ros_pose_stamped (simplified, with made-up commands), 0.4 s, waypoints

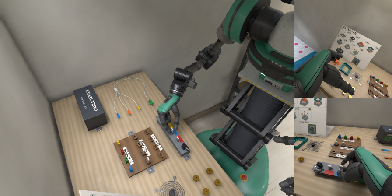R 480 -148 48, 17 57 -80, 96 -29 0, 7, tips 16 32 124, 15 64 125, 7 43 70, -10 41 64, -22 39 57. L 471 193 284, 45 -66 -60, -81 -59 4, 96, tips 15 12 123, 21 -106 124, 4 -106 125, -13 -107 122, -28 -104 102. Base. Camera 847 171 737, -42 -55 -73, -78 63 -2
right_pose: {position: {x: 0.4796, y: -0.1482, z: 0.0483}, orientation: {x: -0.763, y: -0.565, z: -0.251, w: 0.186}}
right_gripper: {position: 0.0068}
right_thumb: {thumb_x: 0.0156, thumb_y: 0.0315, thumb_z: 0.1242}
right_index: {index_x: 0.0155, index_y: 0.0636, index_z: 0.1252}
right_middle: {middle_x: 0.0065, middle_y: 0.0430, middle_z: 0.0703}
right_ring: {ring_x: -0.0097, ring_y: 0.0407, ring_z: 0.0637}
right_little: {little_x: -0.0217, little_y: 0.0393, little_z: 0.0566}
left_pose: {position: {x: 0.4707, y: 0.1933, z: 0.2838}, orientation: {x: 0.800, y: -0.398, z: 0.391, w: 0.221}}
left_gripper: {position: 0.0960}
left_thumb: {thumb_x: 0.0150, thumb_y: 0.0120, thumb_z: 0.1231}
left_index: {index_x: 0.0211, index_y: -0.1056, index_z: 0.1242}
left_middle: {middle_x: 0.0040, middle_y: -0.1062, middle_z: 0.1253}
left_ring: {ring_x: -0.0126, ring_y: -0.1069, ring_z: 0.1215}
left_little: {little_x: -0.0281, little_y: -0.1044, little_z: 0.1022}
base: {forward: 0.0000, left: 0.0000, turn_left: 0.000}

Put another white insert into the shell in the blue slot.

right_pose: {position: {x: 0.4829, y: -0.1495, z: 0.0550}, orientation: {x: -0.760, y: -0.571, z: -0.247, w: 0.188}}
right_gripper: {position: 0.0063}
right_thumb: {thumb_x: 0.0153, thumb_y: 0.0318, thumb_z: 0.1244}
right_index: {index_x: 0.0153, index_y: 0.0629, index_z: 0.1250}
right_middle: {middle_x: 0.0066, middle_y: 0.0428, middle_z: 0.0728}
right_ring: {ring_x: -0.0097, ring_y: 0.0407, ring_z: 0.0657}
right_little: {little_x: -0.0215, little_y: 0.0394, little_z: 0.0581}
left_pose: {position: {x: 0.4710, y: 0.1932, z: 0.2830}, orientation: {x: 0.800, y: -0.398, z: 0.390, w: 0.221}}
base: {forward: 0.0001, left: -0.0001, turn_left: 0.000}
